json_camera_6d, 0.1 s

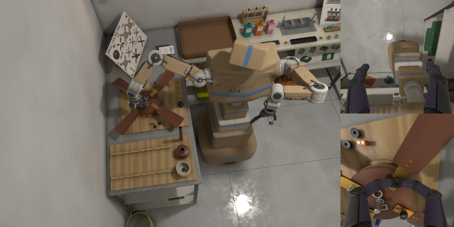R -216 -35 1909, 6 46 89, -99 -6 10, 16, tips 0 -17 130, 0 16 131. L 586 45 1736, 7 45 89, -99 13 1, 126, tips 0 75 146, 0 -74 147. Base. Camera 1754, -7 -45 -89
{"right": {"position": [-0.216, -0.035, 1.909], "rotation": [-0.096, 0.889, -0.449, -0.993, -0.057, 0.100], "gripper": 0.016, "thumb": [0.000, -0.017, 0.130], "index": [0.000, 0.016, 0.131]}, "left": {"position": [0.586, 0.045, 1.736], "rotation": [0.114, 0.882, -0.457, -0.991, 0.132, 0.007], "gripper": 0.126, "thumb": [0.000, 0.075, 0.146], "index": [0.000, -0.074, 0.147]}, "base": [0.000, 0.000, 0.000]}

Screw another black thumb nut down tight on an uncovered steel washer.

{"right": {"position": [-0.215, -0.036, 1.908], "rotation": [-0.008, 0.891, -0.455, -0.998, 0.023, 0.061], "gripper": 0.019, "thumb": [0.000, -0.019, 0.130], "index": [0.000, 0.018, 0.131]}, "left": {"position": [0.586, 0.045, 1.736], "rotation": [0.114, 0.882, -0.457, -0.991, 0.132, 0.006], "gripper": 0.126, "thumb": [0.000, 0.075, 0.146], "index": [0.000, -0.074, 0.147]}, "base": [0.000, 0.000, 0.000]}
